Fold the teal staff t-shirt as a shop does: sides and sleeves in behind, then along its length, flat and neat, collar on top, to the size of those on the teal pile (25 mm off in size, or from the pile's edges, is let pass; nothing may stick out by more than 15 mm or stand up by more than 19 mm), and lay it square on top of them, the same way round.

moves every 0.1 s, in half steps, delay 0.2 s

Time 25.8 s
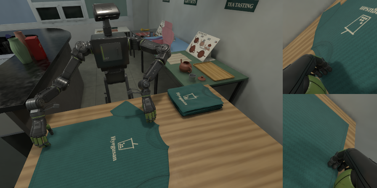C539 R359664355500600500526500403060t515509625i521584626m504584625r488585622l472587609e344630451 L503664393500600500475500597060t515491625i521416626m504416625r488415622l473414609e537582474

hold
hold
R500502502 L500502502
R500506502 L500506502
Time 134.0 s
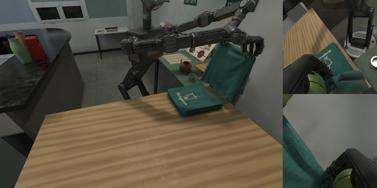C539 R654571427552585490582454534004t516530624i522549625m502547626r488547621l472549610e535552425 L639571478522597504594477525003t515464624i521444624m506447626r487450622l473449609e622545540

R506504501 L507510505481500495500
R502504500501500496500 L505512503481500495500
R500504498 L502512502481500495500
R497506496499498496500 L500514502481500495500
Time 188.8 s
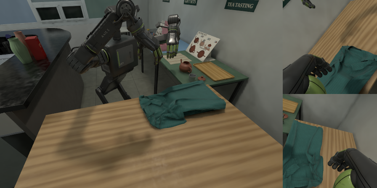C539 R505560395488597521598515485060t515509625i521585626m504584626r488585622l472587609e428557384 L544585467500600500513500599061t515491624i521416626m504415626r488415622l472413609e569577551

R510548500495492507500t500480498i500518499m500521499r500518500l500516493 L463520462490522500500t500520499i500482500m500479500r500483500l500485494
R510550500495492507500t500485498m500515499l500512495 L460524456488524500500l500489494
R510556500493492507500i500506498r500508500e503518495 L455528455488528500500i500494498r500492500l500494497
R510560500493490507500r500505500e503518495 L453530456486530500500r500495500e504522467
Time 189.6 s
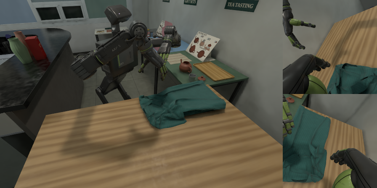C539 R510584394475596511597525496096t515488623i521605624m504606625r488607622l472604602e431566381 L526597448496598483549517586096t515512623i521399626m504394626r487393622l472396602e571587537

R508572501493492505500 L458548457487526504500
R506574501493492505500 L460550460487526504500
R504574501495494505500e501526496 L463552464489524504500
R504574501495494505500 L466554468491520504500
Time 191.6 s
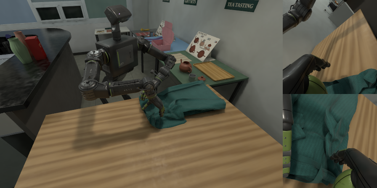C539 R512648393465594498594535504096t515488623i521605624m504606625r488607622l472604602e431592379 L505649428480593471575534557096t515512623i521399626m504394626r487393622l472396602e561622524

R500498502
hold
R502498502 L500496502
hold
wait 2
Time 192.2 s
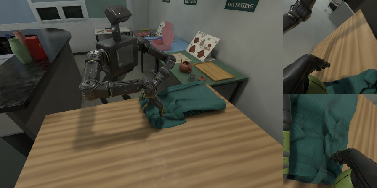C539 R512648393465594498594535504096t515488623i521605624m504606625r488607622l472604602e431592379 L505649428480593471575534557096t515512623i521399626m504394626r487393622l472396602e561622524

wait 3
R498508502 L498508502
R496520503 L498518502
R494526501 L496524503
R494526501 L494524501
R492524499 L492522501
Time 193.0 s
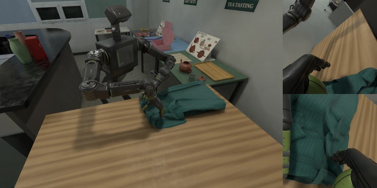C539 R512651393465594498594535504096t515488623i521605624m504606625r488607622l472604602e431594379 L505651428480593471575534557096t515512623i521399626m504394626r487393622l472396602e560624524

R489520498 L490520500
R486514499 L486516500
R482510499 L480510500
R475506496 L471506497
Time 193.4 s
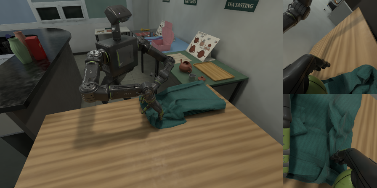C539 R510656392465594498594535504096t515488623i521605624m504606625r488607622l472604602e429597379 L503657428480593471575534557096t515512623i521399626m504394626r487393622l472396602e558626524

R466504494 L465504496
R464504492e465494496 L460504495
R464502492 L459504495
R466500492 L459502495
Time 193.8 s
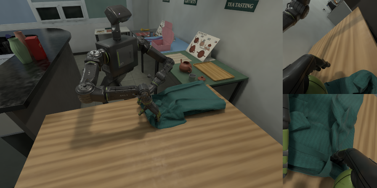C539 R504658391466594498594534504096t515488623i521605624m504606625r488607622l472604602e422596379 L497658427480594471575534557096t515512623i521399626m504394626r487393622l472396602e556628521

R466500494 L459502495
R466498494 L457500496
R466498494 L457500496
R464500494 L459500495e488506476
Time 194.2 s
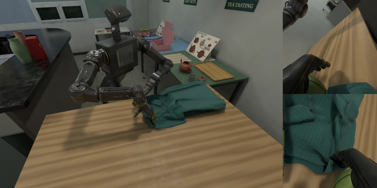C539 R496659389466594498594534504096t515488623i521605624m504606625r488607622l472604602e415596378 L488659425480594471575534557096t515512623i521399626m504394626r487393622l472396602e553630516

R464500492 L459500495
R462500493 L460500495
R462500493 L459502495
R462502493 L460502495
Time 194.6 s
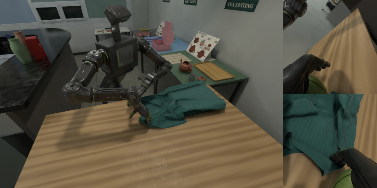C539 R488659387466594499594534504096t515488623i521605624m504606625r488607622l472604602e407595379 L478660424480593471575534557096t515512623i521399626m504394626r487393622l472396602e550632511

R462500493 L463502497
R462500493 L463500497
R462500493 L463498497
R462498493 L463498497
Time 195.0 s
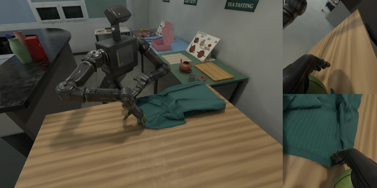C539 R480660384466594499594534504096t515488623i521605624m504606625r488607622l472604602e398595380 L470661422480594471575534557096t515512623i521399626m504394626r487393622l472396602e545635506

R464498494 L463500497
R464498494 L463498498
R466498494 L465498498
R468496493 L469498497
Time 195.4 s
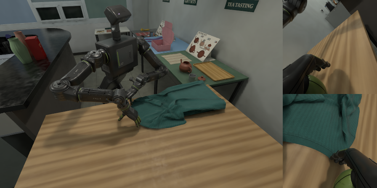C539 R472660382466594499594534504096t515488623i521605624m504606625r488607622l472604602e391594383 L461661421480594471575534557096t515512623i521399626m504394626r487393622l472396602e539638502

R471496495 L471498497
R475494496 L475494496
R479490498 L477490498
R482484499 L481484497
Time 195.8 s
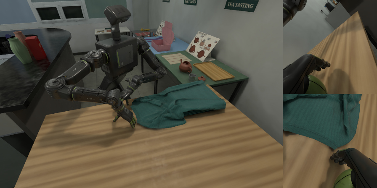C539 R465660381466594499594534504096t515488623i521605624m504606625r488607622l472604602e385592385 L454661420480594471575534557096t515512623i521399626m504394626r487393622l472396602e535639498

R484480499 L484480499
R487478498 L487478498
R489480498 L490480500
R494486501 L494486501
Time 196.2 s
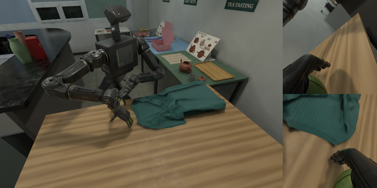C539 R461657380466594499594534504096t515488623i521605624m504606625r488607622l472604602e381591386 L450657419480594471575534557096t515512623i521399626m504394626r487393622l472396602e533639495

hold
hold
R500498502
hold
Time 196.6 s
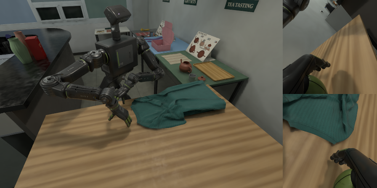C539 R460655379466594499594534504096t515488623i521605624m504606625r488607622l472604602e381590387 L449655418480593471575534557096t515512623i521399626m504394626r487393622l472396602e532638494

hold
hold
L501500504
hold
hold
L500498502
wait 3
R500496502t500503501i500499501m500498500r500498500 L501494504t500499500i500498499m500501499r500501500l500501501
R505482503t500517501i500482501m500487500r500487500l500492504 L509482504502496500500t500489502i500509500m500512500r500512500l500509505
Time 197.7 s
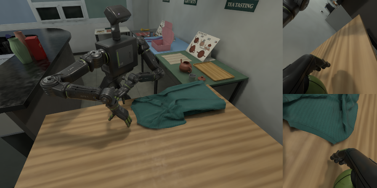C539 R460655379466594499594534504096t515488623i521605624m504606625r488607622l472604602e381590387 L449656418480593471575534557096t515512623i521399626m504394626r487393622l472396602e532638494

R509468504500502498500t500516501i500483501r500488500 L518468507504492497500t500484501
R514458508502502498500t500512500m500488500r500490499 L523458512504492497500t500486500i500508499m500512500r500511500l500508504
R516454507502502498500t500510500i500495500m500488500r500489500l500495502 L527454513504490497500t500490500i500508499m500512500r500511500l500508503
R519450507502504498500t500507500i500494500m500490500r500488500l500488503e511484492 L531452515506488497500t500494500i500509500m500512500r500511500l500509502
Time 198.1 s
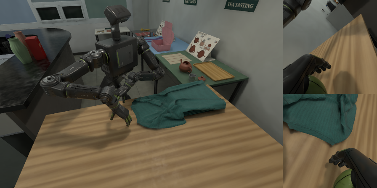C539 R461650379466594499594534503074t515503624i521589625m504594625r488596622l472597606e381590386 L452651419482594472573532560078t515499625i521408626m504405626r488404622l472404607e534636494

R521446506504504497500m500495500r500495500 L534448518508488497500t500494500i500501500m500501500r500506500l500505501
R522440508504504497500t500502500i500498500m501500500r500496500 L538448522508488497500t500483499i500505500m500501500r500503500l500503500
R524438510504504497500t500509500i500496501m500498500 L542448521507486495500t500497500i500502500m500502500r500502500l500502500
R526436510502504498500t500502500i500498500m500499500 L549452524509484496500t500489499i500509499m500508499
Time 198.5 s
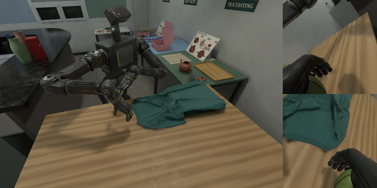C539 R466639381468595502595532502058t515510624i521583625m504584625r488585622l472586609e384587385 L459641423486596475568528568061t515490624i521414626m504414625r488415622l472413609e539631493

R528436509504504497500t500507500i500495500m500497500 L554454527509484496500t500506500i500501500m500503500
R532434510504504497500t500496500i501501500m500499500 L558454528509482496500i500499500
R534432510504504497500 L561456532510482498500
R535432512504504497500i500503500 L565458535510482498500
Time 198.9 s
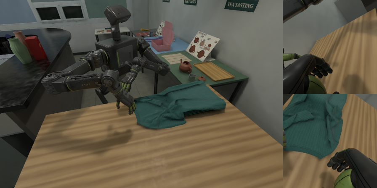C539 R472626382470595505595530500050t515516624i521579625m504582625r488583622l472585609e390584382 L471630428492598480560521577049t515483624i521420625m504419625r488417622l472415609e545624494

R537432512504506497500 L568460537512482498500
R537434514504506497500 L570462538512480498500
R537434514504504497500 L570464538510480498500
R535434512504504497500 L568466539508482499500
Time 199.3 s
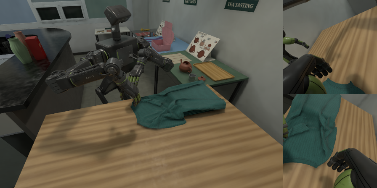C539 R480611384472596509596528497055t515512624i521582625m504582625r488583622l472585609e399580380 L486622435495599487548514587055t515488624i521418625m504418625r488417622l472415609e554618500

R535436512504506497500 L568468537508482499500
R533438512503506495500e538466499 L565472535508480499500
R530440511503506495500 L565472533508482499500
R528442511503506495500 L561474532508482497500
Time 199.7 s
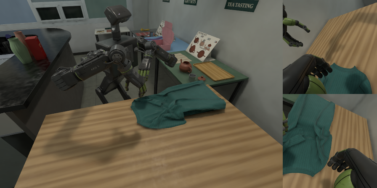C539 R488597387475596513596526494056t515512624i521582625m504582625r488583622l472585609e408574379 L501615443497600493535508593055t515488624i521418625m504418625r488417622l472415609e561612509

R527446513503506495500 L558478530506482497500
R523450512501504496500 L556482529504484499500
R521454513501504496500 L552484527504486499500
R520458511504504497500 L545484524504488499500
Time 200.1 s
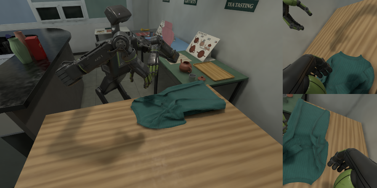C539 R494585389479596516597523490056t515512624i521582625m504582625r488583622l472585609e415569380 L515610450499600497522503598055t515488624i521418625m504418625r488417622l472415609e565608518

R516464509502504498500 L536486520504490499500
R509480506 L521494513502494500500
R501494504500502498500
R498498502
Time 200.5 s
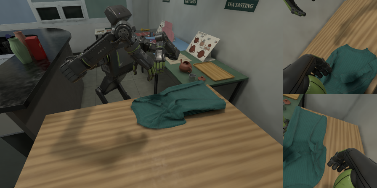C539 R498577391481597518597521488056t515512624i521582625m504582625r488583622l472585609e420565380 L524607454499600500513500599055t515488624i521418625m504418625r488417622l472415609e567606524

hold
hold
hold
R504510509500502500500 L509492506
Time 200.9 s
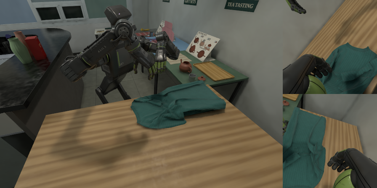C539 R498577391482597518597520487056t515512624i521582625m504582625r488583622l472585609e419565380 L524607454499600500513500599055t515488624i521418625m504418625r488417622l472415609e567606524

R507524515498504498500 L520486511
R509534519495506497500 L525484514
R512538520495508497500 L527484515
R514540522495508497500 L531484517500502498500
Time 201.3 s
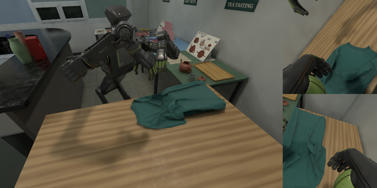C539 R500581392483597517597519485056t515512624i521582625m504582625r488583622l472585609e419567380 L527606456499600500513500599055t515488624i521418625m504418625r488417622l472415609e568605526

R517544525495508497500 L533482516
R519548527495510497500e502510498 L533482516500502500500
R519552529495510497500 L531482517
R520554531495510495500 L532482519500502500500
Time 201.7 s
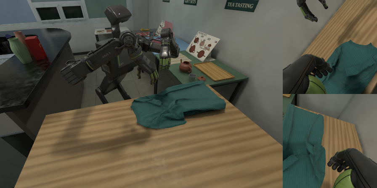C539 R503591397487598515596517478056t515512624i521583625m504582625r488583622l472585609e418570379 L534602459500600500514500599055t515488624i521418625m504418625r488417622l472415609e569603532

R520556535495510495500 L534482518
R522558535493510497500 L533482516500502500500
R525560536493512495500 L531484517e502486522
R527560540493512495500 L527484515500502500500e503478530
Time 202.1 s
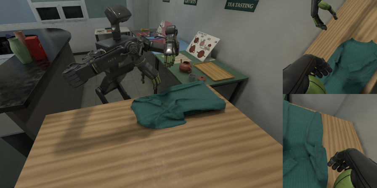C539 R508604404491599512595513470056t515512624i521583625m504582625r488583622l472585609e421574379 L542599462500600500515500599055t515488624i521418625m504418625r488417622l472415609e569602536

R528558544493512495500 L525486514e502482524
R531558547491514496500 L523488514500502500500e501490516
R531558547491514494500 L521488513500502500500
R531556547491514494500 L518488511500502500500
